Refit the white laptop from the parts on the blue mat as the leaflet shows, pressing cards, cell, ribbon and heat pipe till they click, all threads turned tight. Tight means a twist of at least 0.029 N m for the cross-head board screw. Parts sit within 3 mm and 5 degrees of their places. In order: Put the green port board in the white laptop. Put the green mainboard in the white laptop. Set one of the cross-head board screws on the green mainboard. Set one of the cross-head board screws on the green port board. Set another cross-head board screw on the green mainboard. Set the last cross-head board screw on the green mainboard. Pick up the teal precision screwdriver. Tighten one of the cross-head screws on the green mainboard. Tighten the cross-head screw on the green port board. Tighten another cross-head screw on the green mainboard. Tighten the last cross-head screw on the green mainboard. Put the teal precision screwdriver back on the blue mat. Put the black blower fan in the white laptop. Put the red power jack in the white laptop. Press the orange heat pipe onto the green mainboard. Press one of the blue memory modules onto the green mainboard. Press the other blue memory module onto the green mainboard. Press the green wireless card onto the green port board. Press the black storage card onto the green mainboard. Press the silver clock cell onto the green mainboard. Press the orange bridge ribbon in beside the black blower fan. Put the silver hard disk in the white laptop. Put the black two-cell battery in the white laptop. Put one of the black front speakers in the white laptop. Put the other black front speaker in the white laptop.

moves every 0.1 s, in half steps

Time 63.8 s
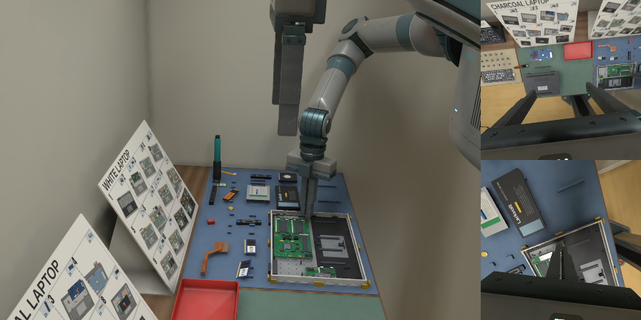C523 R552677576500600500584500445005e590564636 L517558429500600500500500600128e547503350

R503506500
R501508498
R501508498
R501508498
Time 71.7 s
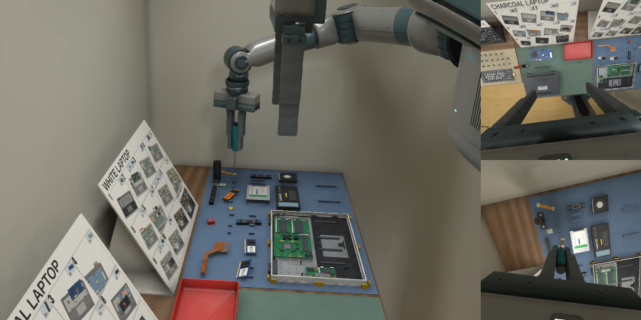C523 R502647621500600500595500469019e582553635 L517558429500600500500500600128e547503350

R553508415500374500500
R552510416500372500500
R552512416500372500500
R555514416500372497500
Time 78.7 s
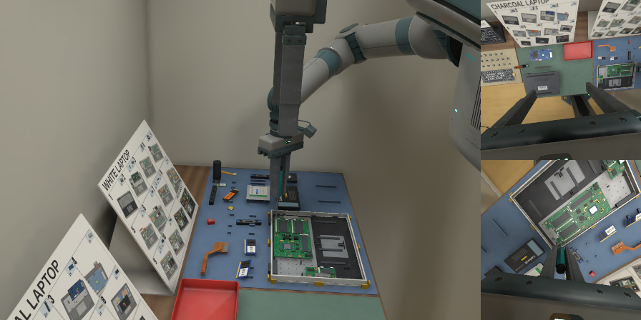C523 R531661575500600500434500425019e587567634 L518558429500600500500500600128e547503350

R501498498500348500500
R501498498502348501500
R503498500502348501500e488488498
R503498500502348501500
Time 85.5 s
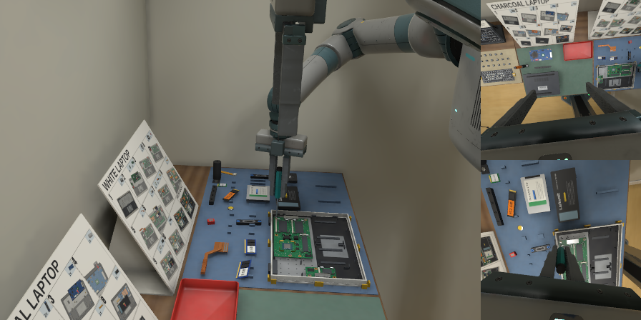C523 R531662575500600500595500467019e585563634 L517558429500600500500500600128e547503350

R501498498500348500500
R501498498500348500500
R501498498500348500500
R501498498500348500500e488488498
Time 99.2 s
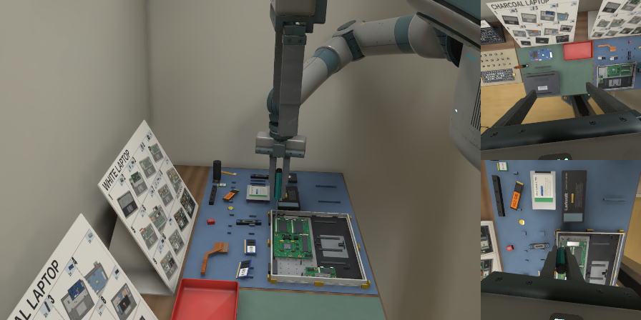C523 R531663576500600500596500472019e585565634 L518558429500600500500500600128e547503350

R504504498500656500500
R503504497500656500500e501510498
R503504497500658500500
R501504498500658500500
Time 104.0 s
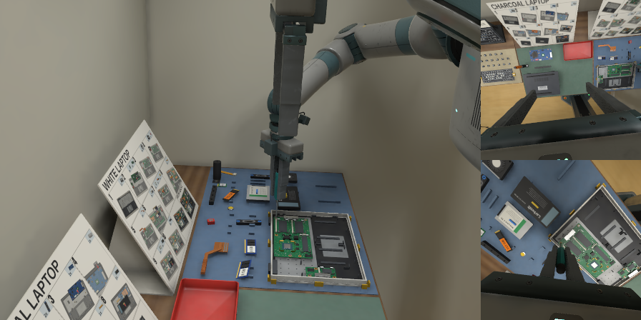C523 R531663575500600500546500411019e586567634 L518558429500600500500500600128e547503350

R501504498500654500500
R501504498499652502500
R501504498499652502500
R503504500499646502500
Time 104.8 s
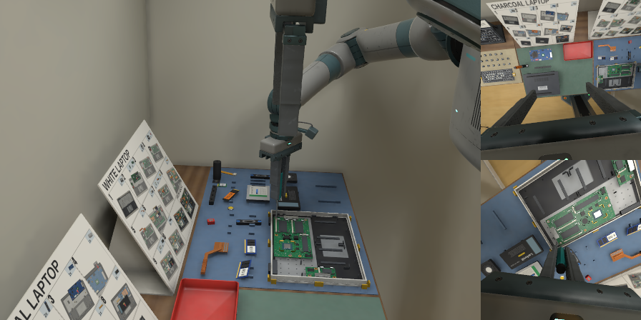C523 R531663575500600500435500424019e588570634 L518558429500600500500500600128e547503350

hold
hold
R503504500
R503504500499528502500
R503504500499572502500e501504498
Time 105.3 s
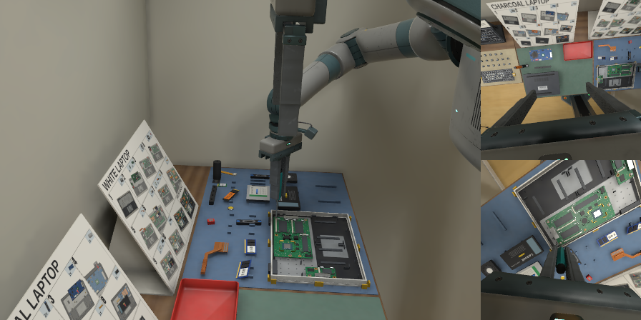C523 R531663575500600500434500425019e588571634 L518558429500600500500500600128e547503350

R501504498500614500500
R501504498500640500500
R501504498500634500500
R503504500499594502500
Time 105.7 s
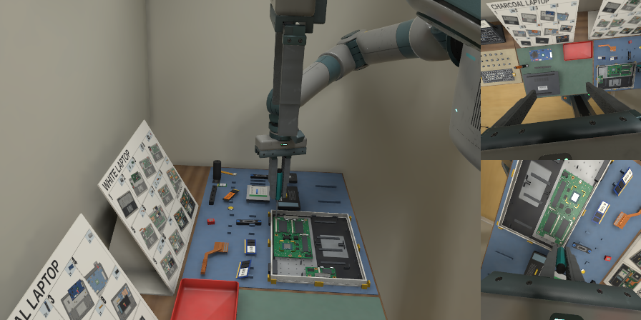C523 R531663575500600500402500482019e588572633 L517558428500600500500500600128e547503350

R503504500499552502500
hold
hold
hold
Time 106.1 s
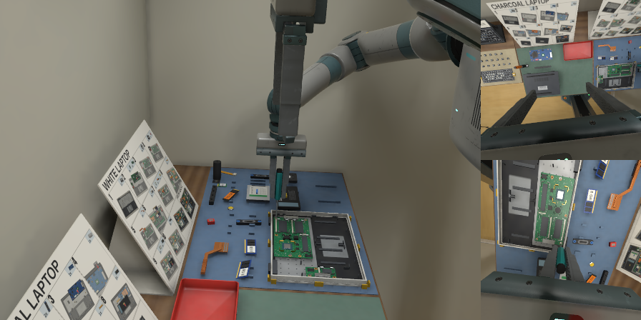C523 R531663575500600500400500503019e589573634 L518558429500600500500500600128e547503350

R501502498500488500500
R503498500500476500500
R503494500500476500500
R504488498500484500500
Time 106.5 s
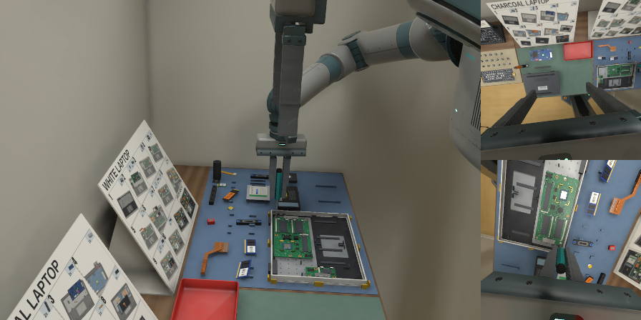C523 R531663575500600500400500496019e589572634 L517558429500600500500500600128e547503350

R504476495500488500500
R505466491500480500500
R506468479500450500500e484488497
R508476465500418500500e475494493
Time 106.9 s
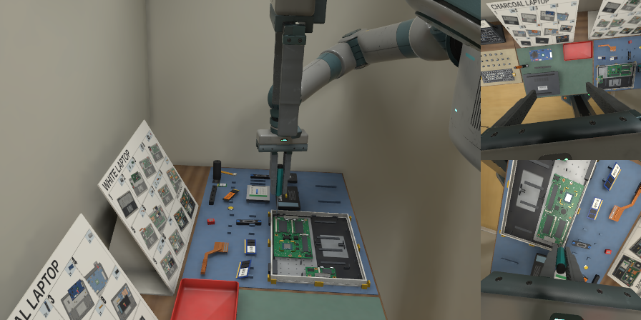C523 R531659574500600500402500482019e589571634 L518558429500600500500500600128e547503350

R511486455501394498500
R512490450501384498500
R513490449500378500500
R513492449500376500500
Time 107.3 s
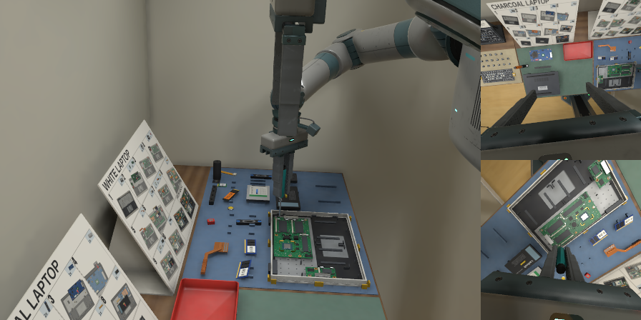C523 R533657567500600500430500429019e584571632 L517558429500600500500500600128e547503350

R513490449500376500500
R513492449500376500500e461504481
R513492449500376500500
R513492449500376500500
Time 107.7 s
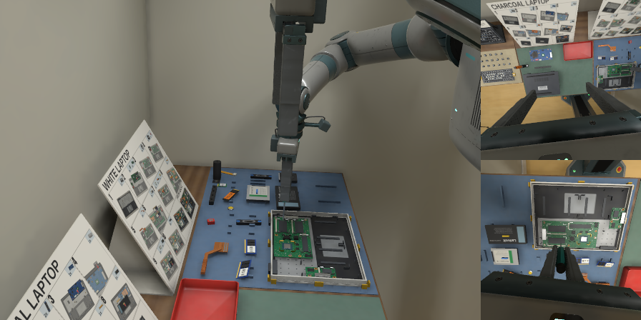C523 R535656559500600500491500400019e579572630 L517558429500600500500500600128e547503350

R514492447500376500500
R513492449500376500500
R513494449500376500500
R513494449500376500500e452500474
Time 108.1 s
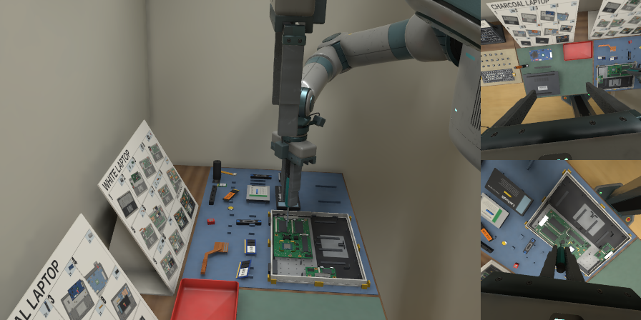C523 R537655551500600500557500418019e573573626 L517558429500600500500500600128e547503350

R513496449500376500500
R512496450500376500500
R513498449500376500500
R513500449500376500500
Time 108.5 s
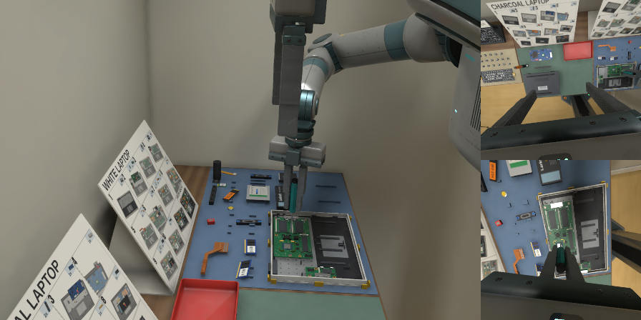C523 R538655544500600500594500465019e566573622 L517558428500600500500500600128e547503350

R513500449500376500500
R513500449500376500500e448494463
R513500449500376500500e446492459
R513502449500376500500e446490459
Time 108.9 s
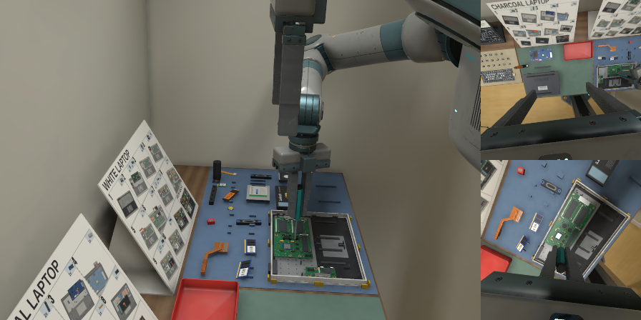C523 R540655535500600500591500540019e558573616 L517558429500600500500500600128e547503350

R513504449500376500500
R514504450500376500500
R513504449500376500500
R513504449500376500500
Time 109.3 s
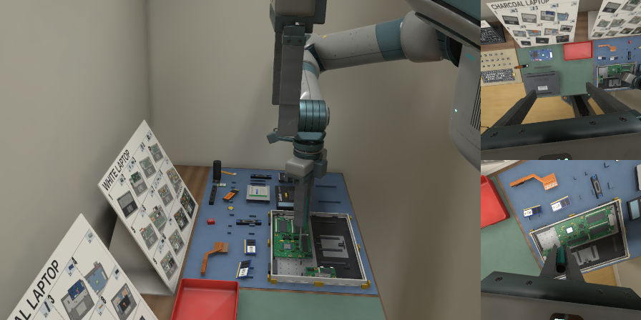C523 R542656527500600500545500589019e549572609 L517558428500600500500500600128e547503350

R512506450500376500500
R512506450500376500500
R513506452498376499500
R514506450498376499500
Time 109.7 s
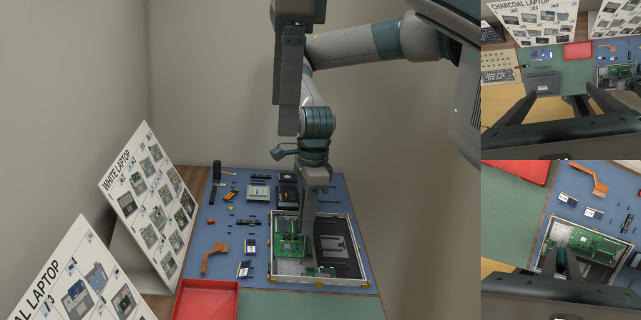C523 R544657519500600500477500597019e541570601 L517558428500600500500500600128e547503350

R514506450498378499500e446472439
R513506452500382500500
R511504458500394500500
R510504465500410500500
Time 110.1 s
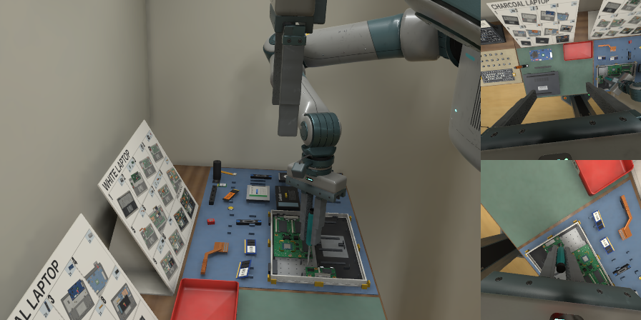C523 R545659511500600500422500563019e533566591 L517558428500600500500500600128e547503350

R507504475500434500500
R505506484500456500500
hold
hold
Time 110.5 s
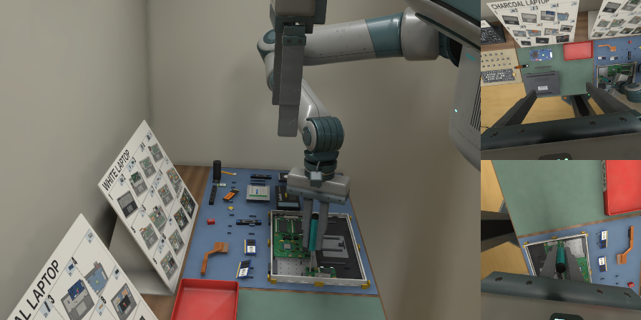C523 R546660507500600500407500537019e529564585 L517558428500600500500500600128e547503350

hold
R503498500500498500500
hold
hold
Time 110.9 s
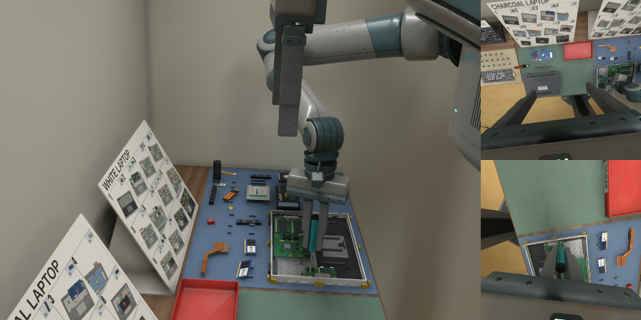C523 R546660507500600500406500535019e529564585 L517558428500600500500500600128e547503350

hold
hold
hold
R503500503
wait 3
R502502501500506500500
R503506503499510502500
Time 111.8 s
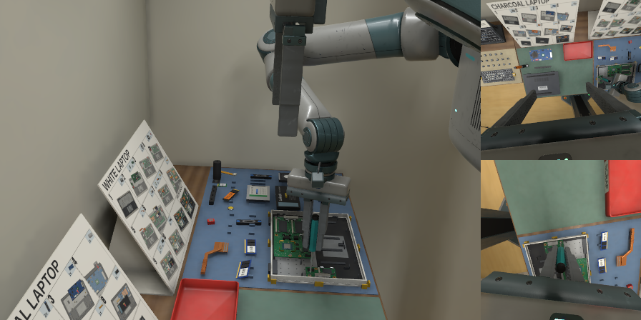C523 R546660507500600500407500536019e529564585 L517558428500600500500500600128e547503350

R503512503499504502500
R503516503
R502514501500516500500
R502508501500538500500
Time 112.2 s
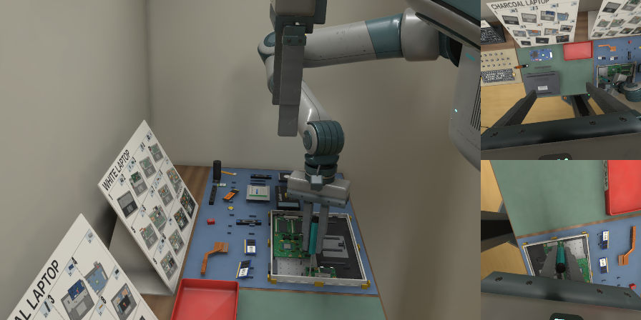C523 R546662508500600500408500539019e530566586 L517558428500600500500500600128e547503350

R502506501500558500500
R502506501500572500500
R502506501500598500500
R502506501500626500500
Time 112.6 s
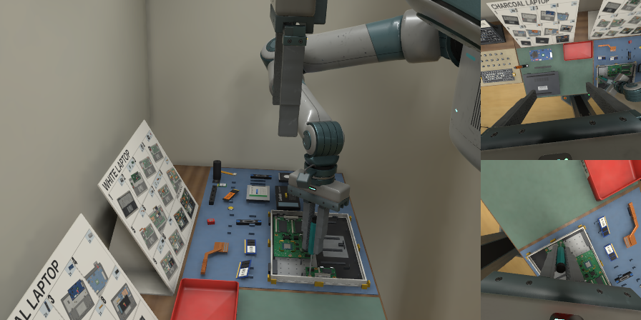C523 R546662508500600500428500570019e532571587 L518558428500600500500500600128e547503350

R503506503499648502500
R503506503499650502500
R503506503497612500500
R503506503498564499500
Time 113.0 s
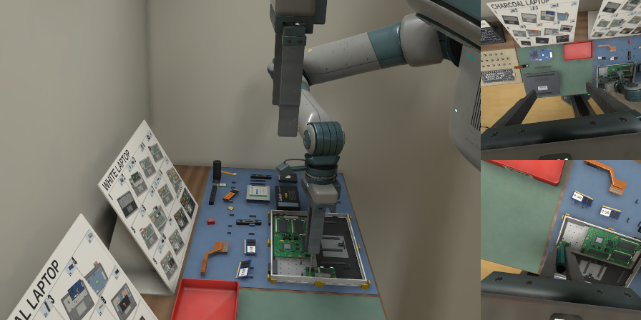C523 R546662508499600500489499599019e538580590 L517558428500600500500500600128e547503350

hold
hold
hold
hold
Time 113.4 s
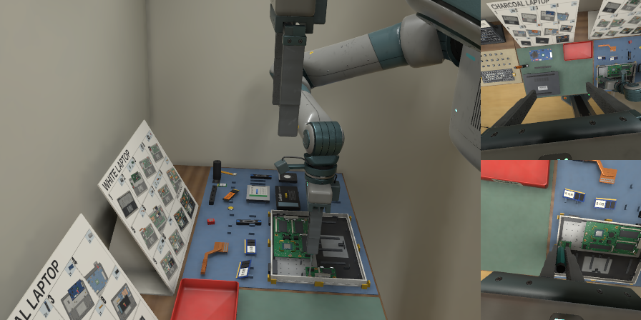C523 R546662508500600500508500600019e539581591 L518558428500600500500500600128e547503350

R502506501500550500500
R502506501500600500500
R502506501500640500500
R503506503500656500500
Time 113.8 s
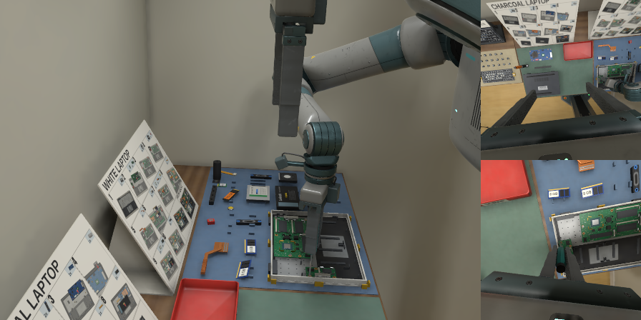C523 R546662508500600500546500589019e541586592 L517558428500600500500500600128e547503350

R503506503499662502500
R503506503499664502500
R503506503499664502500
R503506503498664499500
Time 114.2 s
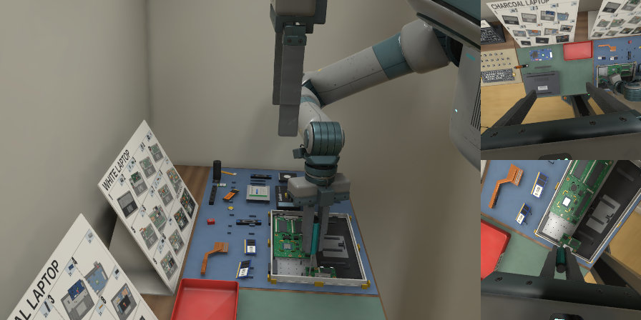C523 R546662508499600500598501520019e548596592 L518558428500600500500500600128e547503350

R503506503498664499500
R504506501498662499500
R504506501500662500500
R503506500500664500500e551564482
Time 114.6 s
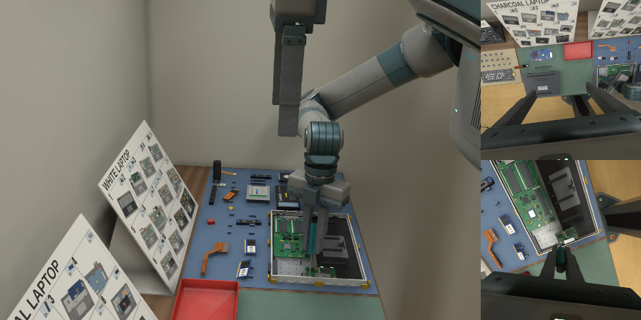C523 R546662508500600500577500436019e556606591 L517558428500600500500500600128e547503350

R503506500500664500500
R503506500498664499500
R503506500499664502500
R503504500497660500500e561564469
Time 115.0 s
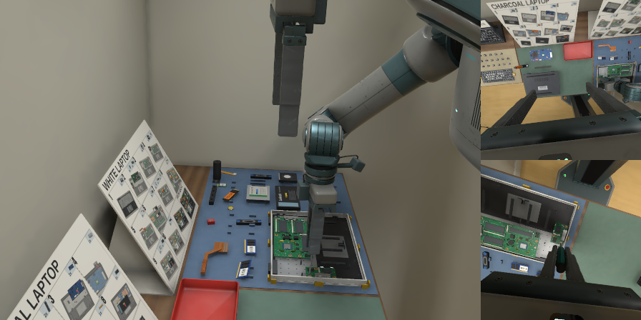C523 R546662508500600501509501400019e565617587 L518558428500600500500500600128e547503350

R503498500499638502500e532536482
R502492501498602499500e497498500
R502492501498520499500e467464519
R502492501498440499500e449444528
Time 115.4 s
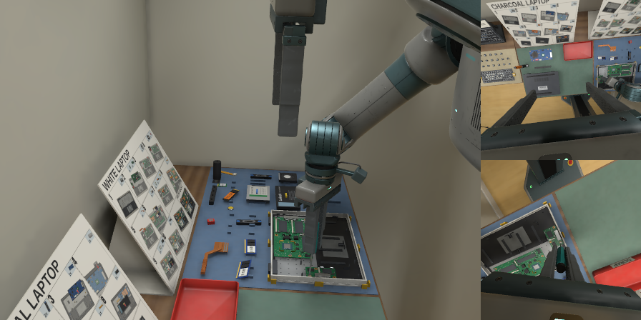C523 R546662508500600500442500419019e567619586 L517558428500600500500500600128e547503350

R503494503500378500500e443434529
R503496503500352500500
R503498503501344498500
R502498501501342498500
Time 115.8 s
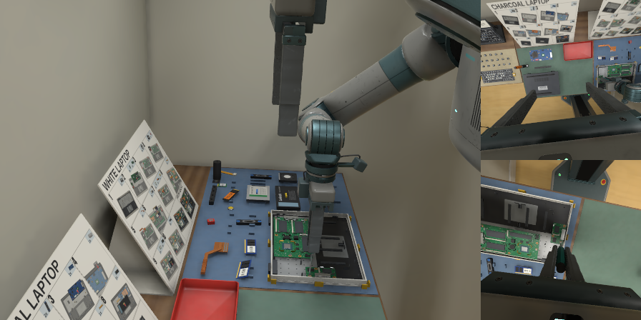C523 R547661508499600500499500400019e559609590 L517558428500600500500500600128e547503350

R502498501501340498500
R502498501500340500500
R502498501500340500500e452432512
R502498501500340500500
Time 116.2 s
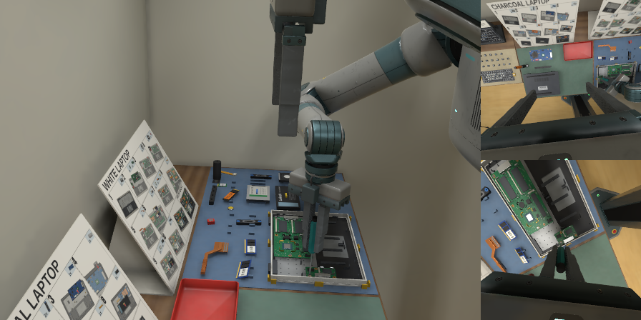C523 R547661508499600500583501445019e551599592 L517558428500600500500500600128e547503350

R502498501500340500500
R502498501501342498500
R502498501501348498500e469452501
R500498500500356500500
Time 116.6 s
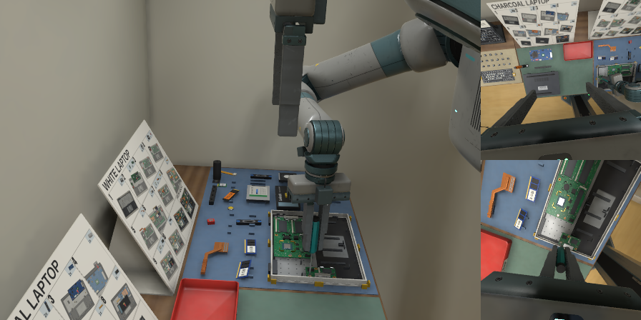C523 R546661508499600500598501519019e544590592 L517558428500600500500500600128e547503350

R500498500500358500500
R501498498500352500500
R501498498500346500500
R503498500500342500500
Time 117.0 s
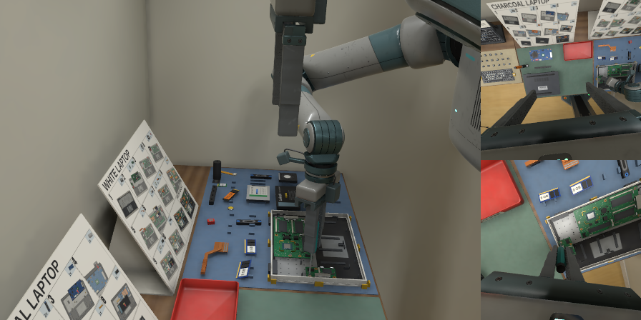C523 R546661508499600500545500589019e539582591 L517558428500600500500500600128e547503350

R502498501500340500500
R503498500500340500500
R503498500500340500500
R503498500501340498500
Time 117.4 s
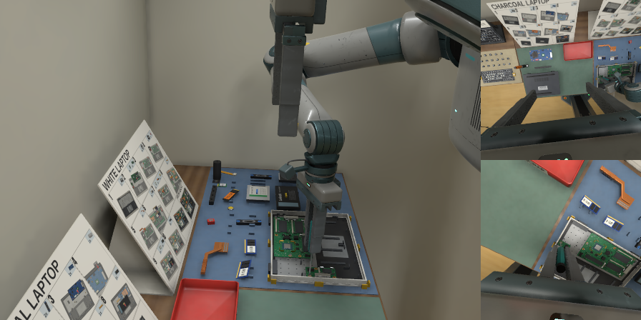C523 R546661508499600500459500591019e533572588 L517558428500600500500500600128e547503350

R503502500501356498500
R503508500501380498500
R502510501500432500500
R502508501500488500500
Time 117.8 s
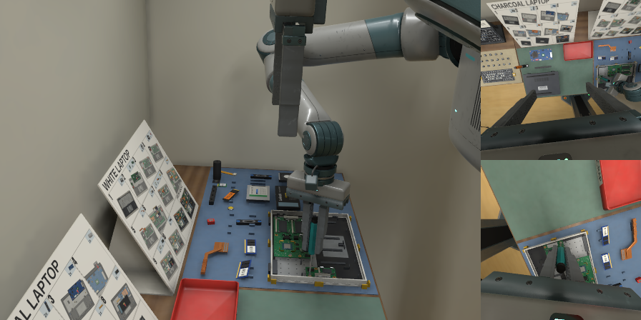C523 R546662508500600500410500544019e529564584 L517558428500600500500500600128e547503350

R502506501499534502500
R502506501499560502500e511522509
R502506501500588500500
R502506501500618500500e520540516
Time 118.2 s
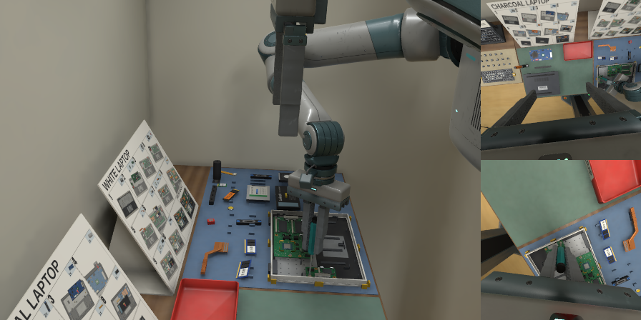C523 R546662508500600500423500564019e530566585 L518558428500600500500500600128e547503350

R502506501500642500500
R502506501499656502500
R503506503499662502500
R503506503499664502500
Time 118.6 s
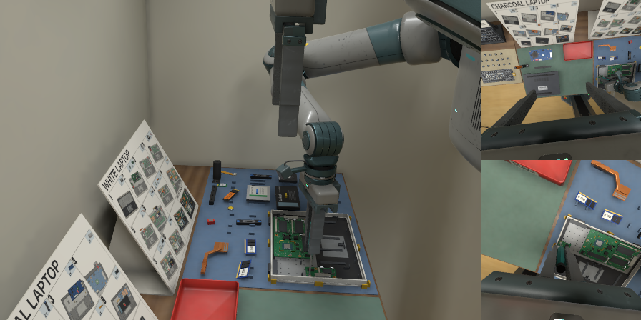C523 R546662508500600501492499600019e535575589 L517558428500600500500500600128e547503350

R503506503497666500500
R503506503497666500500
R503506503498666499500
R503506503498664499500
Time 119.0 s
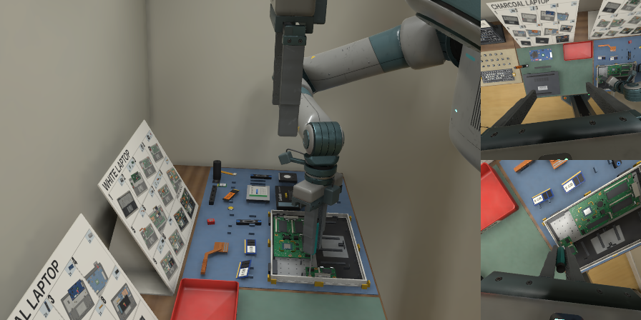C523 R546662508500600500565500576019e541586592 L517558428500600500500500600128e547503350

R503506503498664499500
R503506503500666500500
R504506501500666500500e546562501
R504506501500666500500
